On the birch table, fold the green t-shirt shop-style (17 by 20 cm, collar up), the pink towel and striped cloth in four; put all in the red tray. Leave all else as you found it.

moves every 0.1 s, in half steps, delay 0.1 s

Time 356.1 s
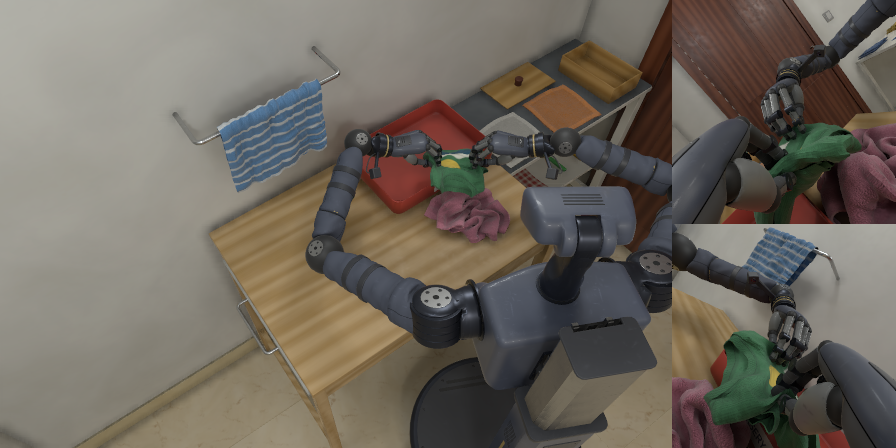C555 R572780497443582510420442515000t511549620i522557625m503563627r487555622l472555609e691769459 L541780499557582506419557491000t516455622i520440626m504442625r487448622l472447609e471776426

R501498498 B500500504
B500500505
B500500506
B501500506
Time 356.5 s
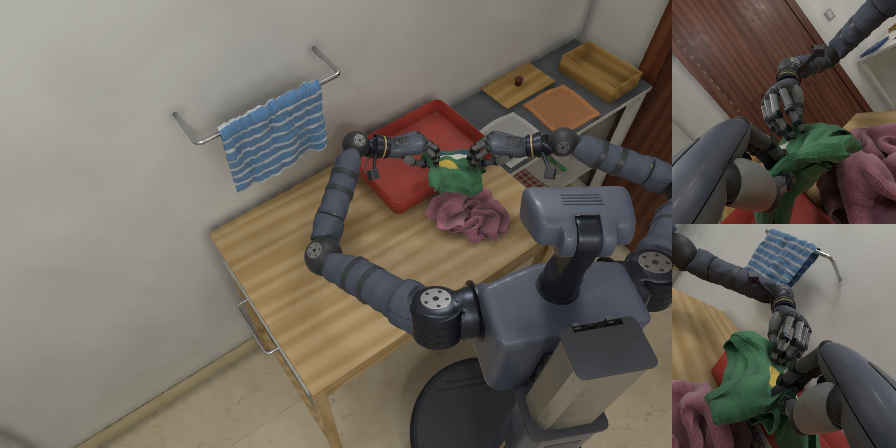C555 R571780496443582509419442514000t511549620i522557625m503563627r487555622l472555609e690769460 L540780498557582507419557490000t516455622i520440626m504442625r487448622l472447609e470776424

B501500506
B500500507
B500500508
B501500508
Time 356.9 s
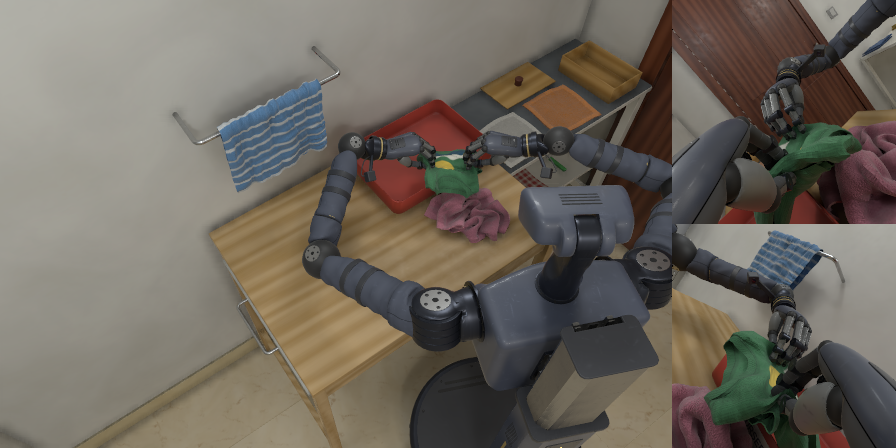C555 R568780496443582508419442512000t511549620i522557625m503563627r487555622l472555609e688769462 L537780497557582508419557488000t516455622i520440626m504442625r487448622l472447609e469776422

B501500507
B500500508
B500500508
B501500509
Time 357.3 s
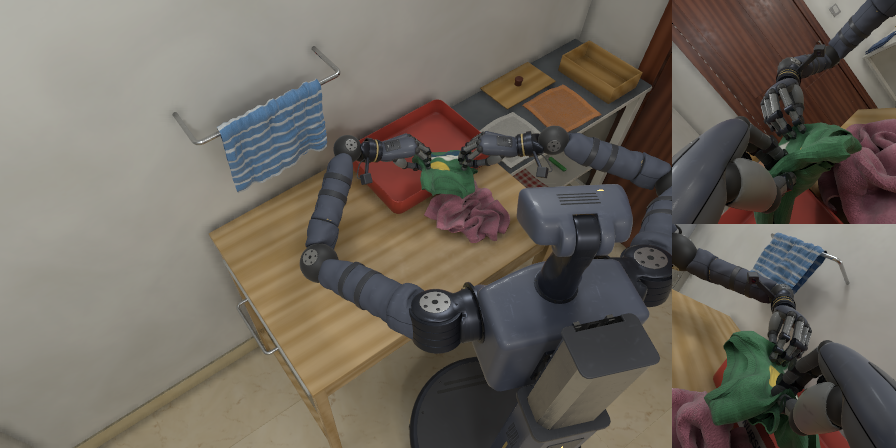C555 R565780496443582507419442510000t511549620i522557625m503563627r487555622l472555609e685769465 L534780496557582509419557486000t516455622i520440626m504442625r487448622l472447609e467776419

B501500509
B500500509
B500500509
B501500509
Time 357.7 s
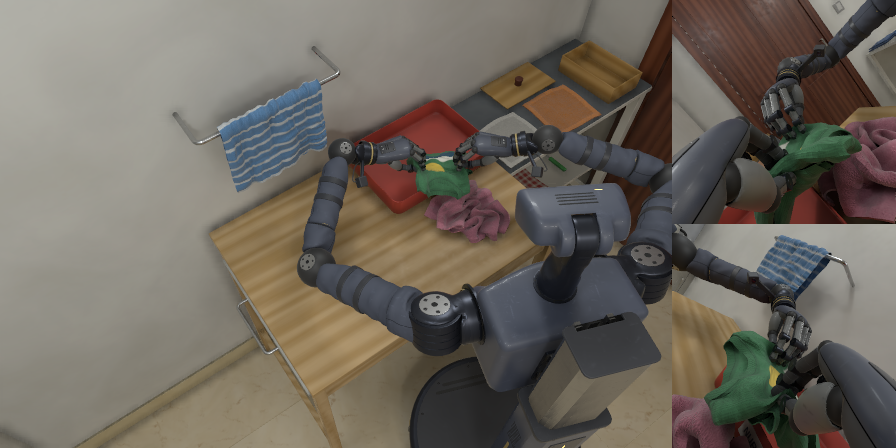C555 R561780495443582506419442508000t511549620i522557625m503563627r487555622l472555609e683769468 L530780495556582511420557484000t516455622i520440626m504442625r487448622l472447609e466776416

B501500509
B501500509
B500500509
B500500509
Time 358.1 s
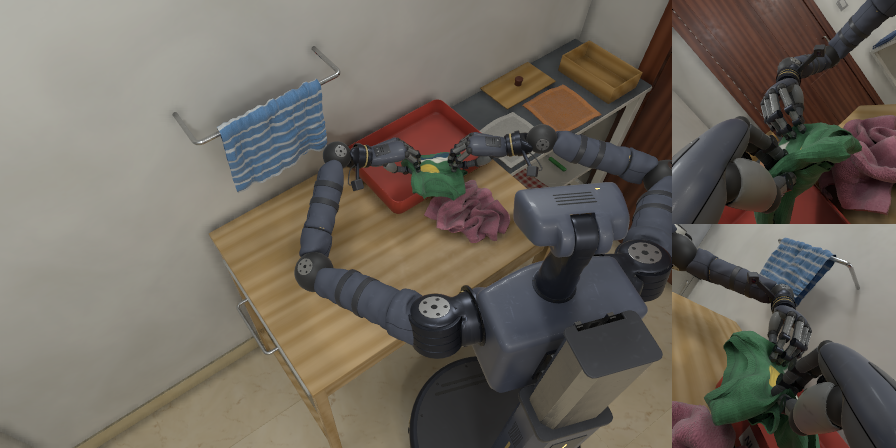C555 R558780495443582504418442506000t511549620i522557625m503562627r487555622l472555609e680769470 L526780493556582513420557481000t516455622i520440626m504442625r487448622l472447609e465776413

B500500509
B501500509
B501500509
B501500508
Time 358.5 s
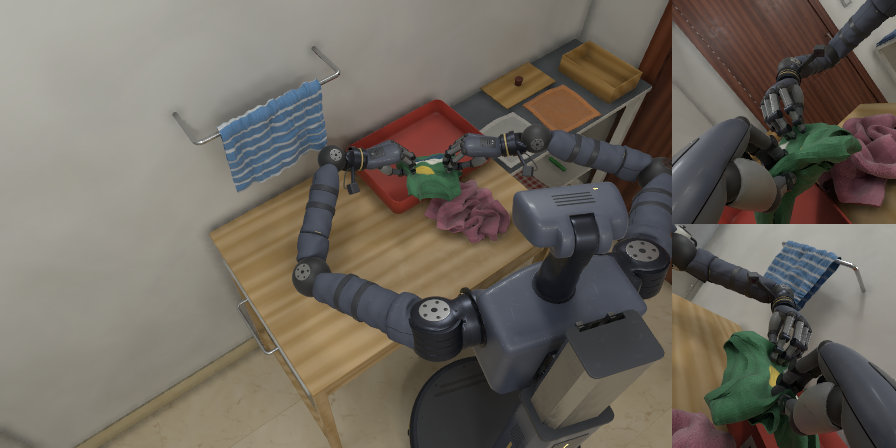C555 R554780494443582502418442503000t511549620i522557625m503562627r487555622l472555609e677769473 L523780492556582514421557479000t516455622i520440626m504442625r487448622l472447609e463776410

B500500508
B500500507
B500500507
B501500507
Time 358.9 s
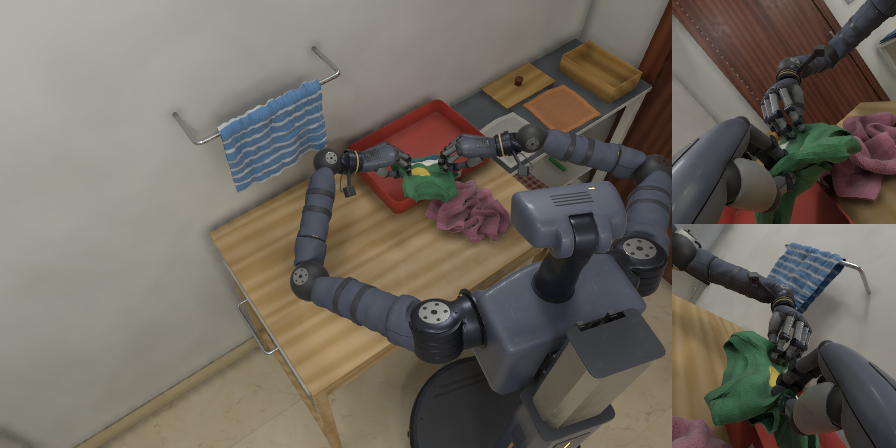C555 R552780493442582501418442502000t511549620i522557625m503562627r487555622l472555609e675769475 L521780491555582515421557478000t516455622i520440626m504442625r487448622l472447609e463776407

B501500507
B501500506
B500500505
B500500504
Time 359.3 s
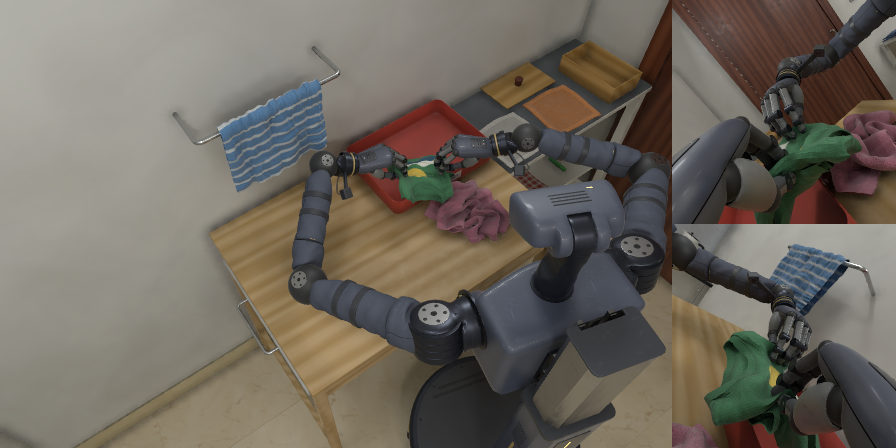C555 R549780493442582500418442500000t511549620i522557625m503562627r487555622l472555609e673769477 L518780490555582516422557476000t516455622i520440626m504442625r487448622l472447609e462776405

B500500504
B500500504
B500500503
B500500502
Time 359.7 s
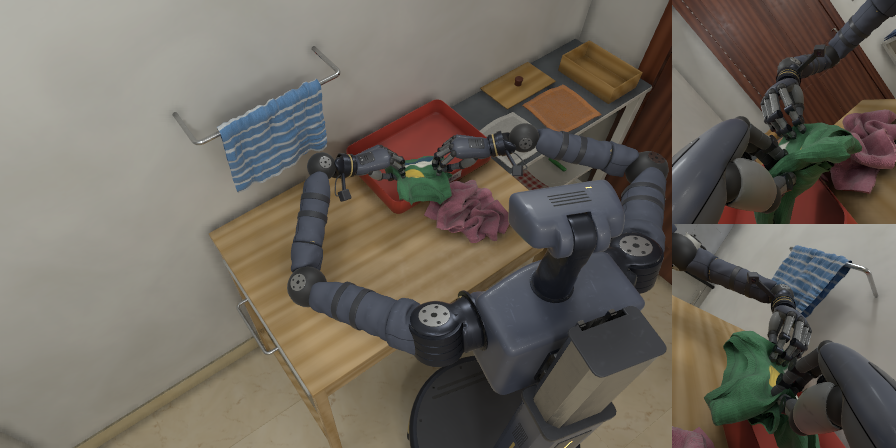C555 R548780492442582500418442499000t511549620i522557625m503562627r487555622l472555609e671769478 L517780489555582517422557476000t516455622i520440626m504442625r487448622l472447609e461776404

B500500502
hold
hold
B501500507
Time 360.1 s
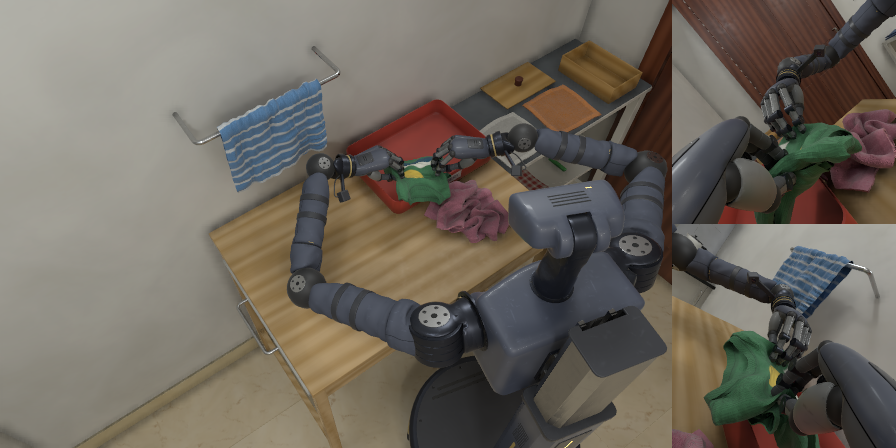C555 R547780492442582499418442499000t511549620i522557625m503562627r487555622l472555609e671769478 L516780489555582517422557475000t516455622i520440626m504442625r487448622l472447609e461776403

B502500522
L498500499 B503500541
R494500498 B503500555
R495500497 L495500497 B503500561
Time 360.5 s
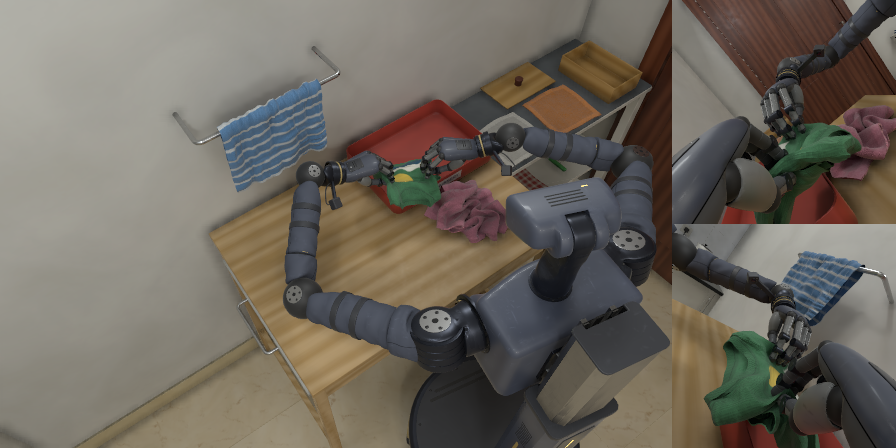C555 R534780488443582493419442491000t511549620i522557625m503562627r487555622l472555609e659769487 L504780481553582522425557467000t516455622i520440626m504442625r487448622l472447609e458776391

B503500559
B503500549
B503500533
B501500515
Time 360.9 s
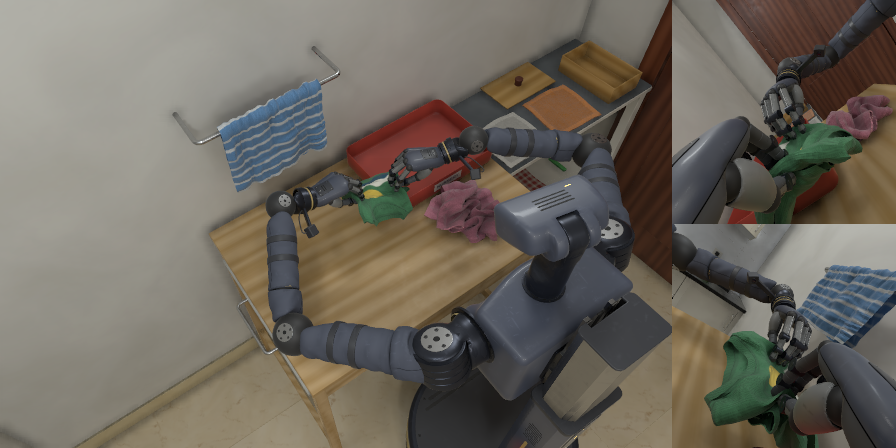C555 R516780479445582485421443479000t511549620i522557625m503562627r487554622l472555609e640769496 L487780468549582530431557457000t516455622i520440626m504442625r487448622l472447609e455776372

R505500503 L503500503
hold
hold
hold
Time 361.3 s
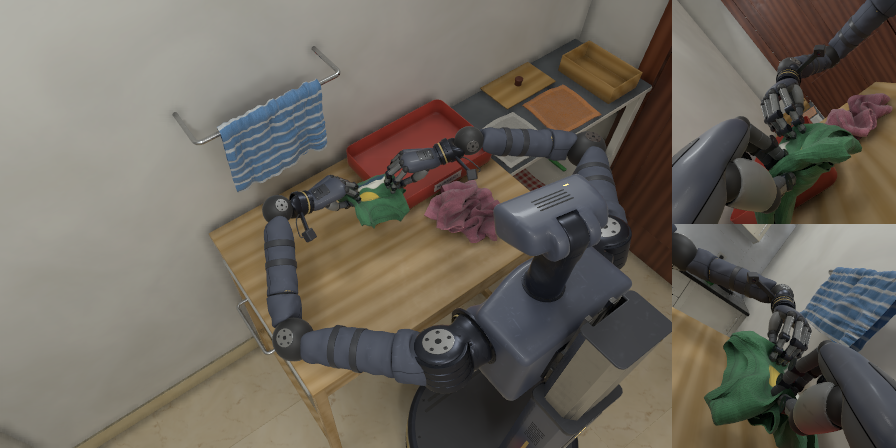C555 R517780479444582485421442478000t511549620i522557625m503562627r487554622l472555609e640769497 L488780468549582530431557456000t516455622i520440626m504442625r487448622l472447609e455776371

hold
L500498500
hold
hold
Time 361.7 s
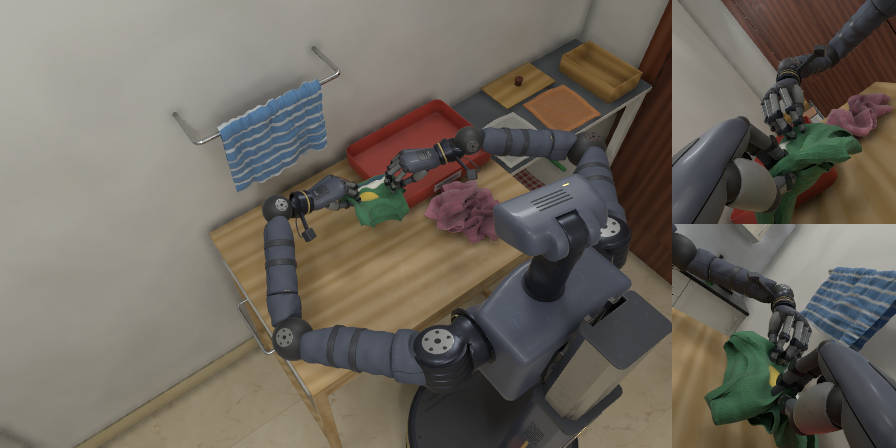C555 R517780479444582485421442479000t511549620i522557625m503562627r487554622l472555609e640769497 L487780468549582530431557456000t516455622i520440626m504442625r487448622l472447609e455776371

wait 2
R507496506 L507496506
R511492513500498500500 L511492513500498500500
R515490521 L514490516
R515490521500498500500 L516490519500498500500
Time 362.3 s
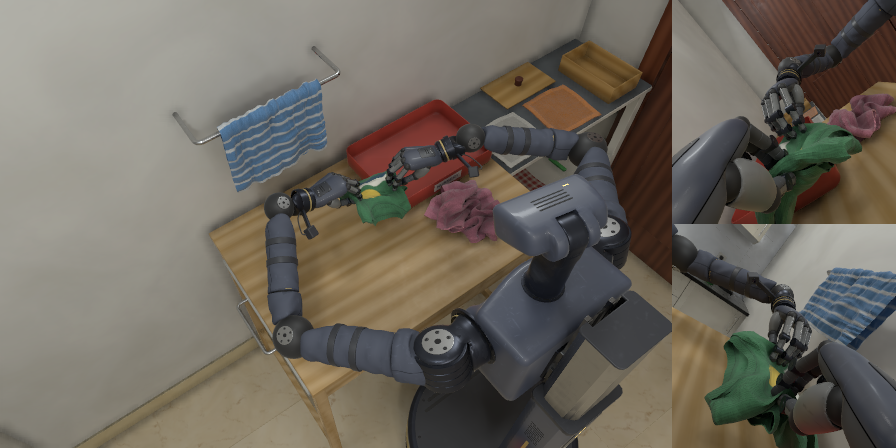C555 R518779482445582484421442478000t511549620i522557625m503562627r487554622l472555609e641770496 L489779470548582531431557456000t516455622i520440626m504442625r487448622l472447609e456776373

R517490523500496500500 L517490521500496500500
R520490526 L519490524
R522488533500496500500 L524490527500496500500
R525490538500496500500 L529488532500496500500
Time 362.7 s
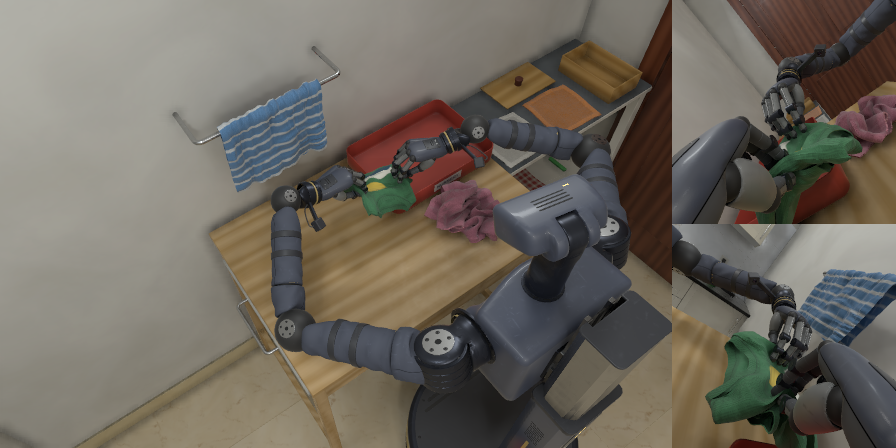C555 R523777488445582483422442476000t511549620i522557625m503562627r487554622l472555609e643771496 L494776476548582532432557454000t516455622i520440626m504442625r487448622l472447609e457775377

R526492544500496500500 L532490537500496500500
R529492549500494500500 L534494544500494500500e510490532
R535496557500494500500 L539498549500494500500e513490537
R538500566500494500500 L541498556502492501500e517492546
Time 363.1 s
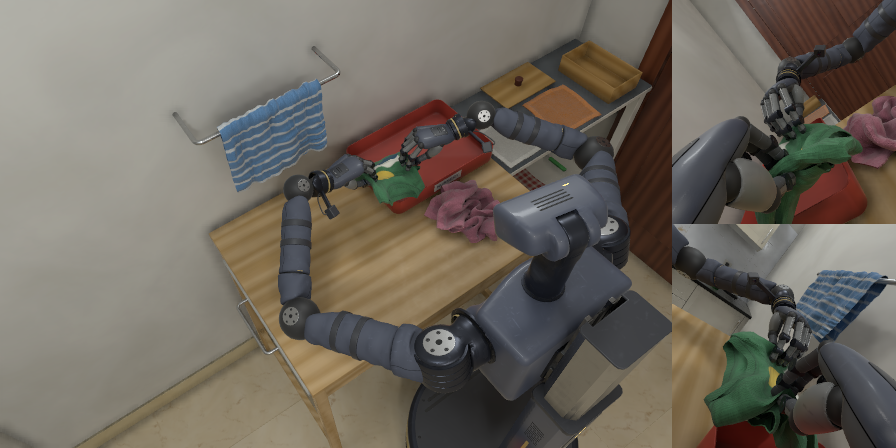C555 R529775498445582481423442473000t511549620i522557625m503562627r487554622l472555609e645772495 L501775485547582533434557452000t516455622i520440626m504442625r487448622l472447609e459773385

R544504578500492500500 L548502568502492501500e525496554
R546508586501492498500 L550506577500492500500e533496562
R543510588501492498500 L548510579500492500500e537494564
R538512582500492500500 L542514575500492500500e539494558
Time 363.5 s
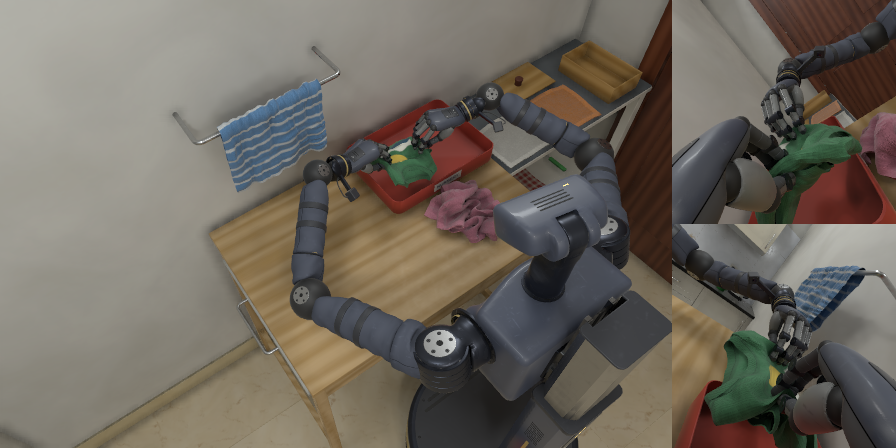C555 R539777515447582478424442469000t512549620i522557625m503562627r487554622l472555609e644773495 L511776500545582535436557448000t516455622i520440626m504442625r487448622l472447609e466772397

R526514567500494500500 L529514561502492501500
R511516553501496498500 L514516547502494501500
R498520539 L501520535
R493524533502498501500 L495526528500498500500
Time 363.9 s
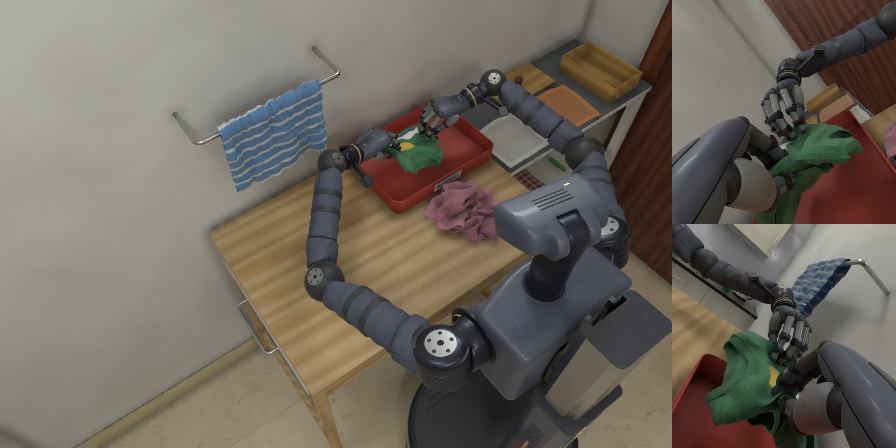C555 R542781527448582476425442467000t512549620i522557625m503562627r487554622l472555609e638773496 L515780511543582538438557446000t516455622i520440626m504442625r487448622l472447609e473772406

R490528529502498501500 L493528525
R490530524 L492530523500498500500
R489530520 L489530520
R489530518 L487530517500498500500
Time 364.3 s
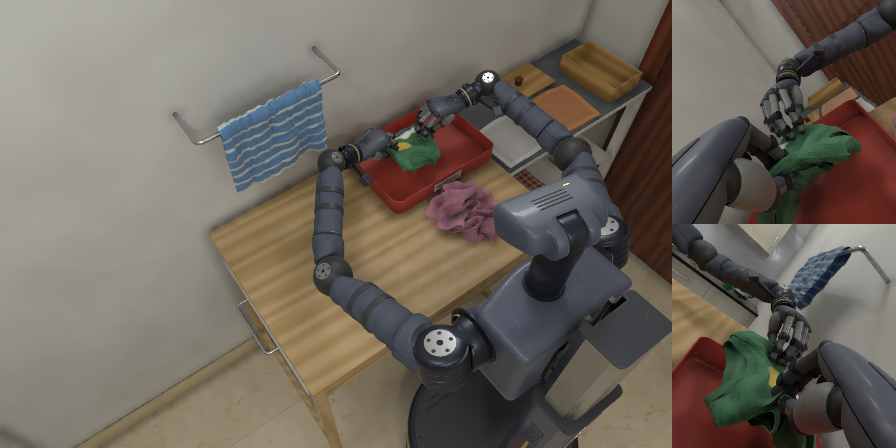C555 R540787533448582476426442465000t512549620i522557625m503562627r487554622l472555609e631774497 L513787516543582538439557445000t516455622i520440626m504442625r487448622l472447609e477774410

R490528516 L488528515
R490526514 L491526512
R489522512 L489522512
R490518508 L489518510
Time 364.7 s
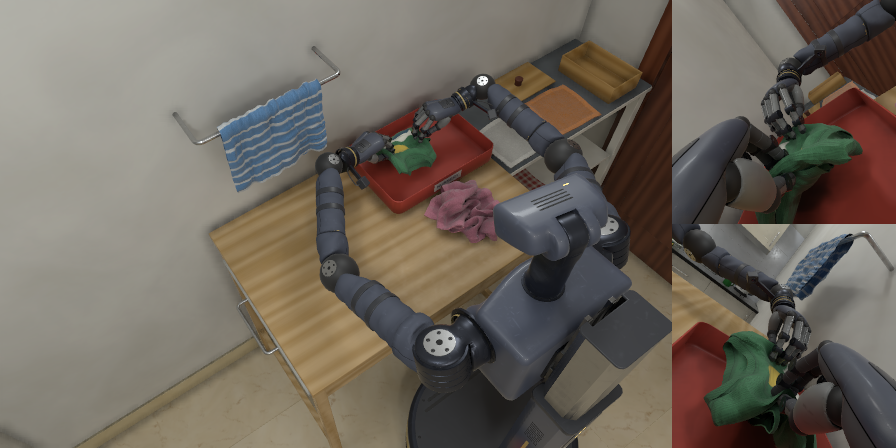C555 R538793536448582476426442466000t512549620i522557625m503562627r487554622l472555609e625775497 L511792520543582538439557445000t516455622i520440626m504442625r487448622l472447609e481776413

R495512505 L493512504
hold
hold
R501498498500498500500
hold
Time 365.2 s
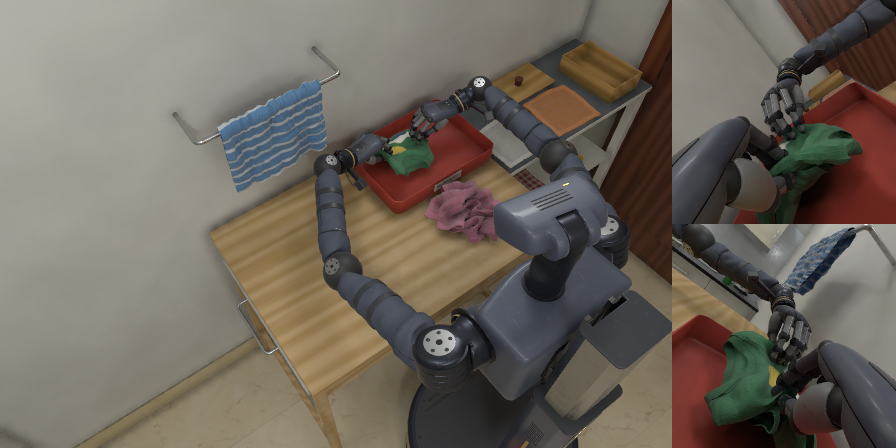C555 R537794536448582476426442465000t512549620i522557625m503562627r487554622l472555609e624776497 L510794520543582538439558445000t516455622i520440626m504442625r487448622l472447609e482776413

hold
hold
hold
L500498500
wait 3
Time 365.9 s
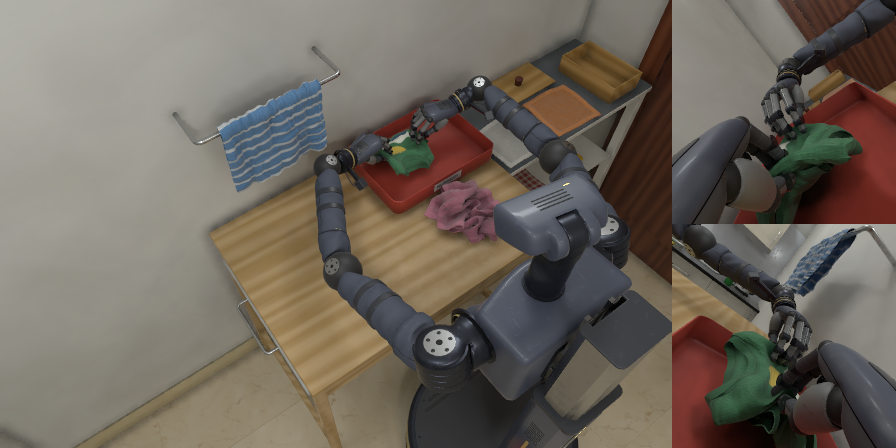C555 R537794536448582475426442465000t512549620i522557625m503562627r487554622l472555609e623776497 L510794520543582538439557445000t516455622i520440626m504442625r487448622l472447609e482776414

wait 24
R499504502 L500502500
R499508502e499494502 L500506500
R498512501 L499510502
R499512502 L498512501
R500516500 L498510499
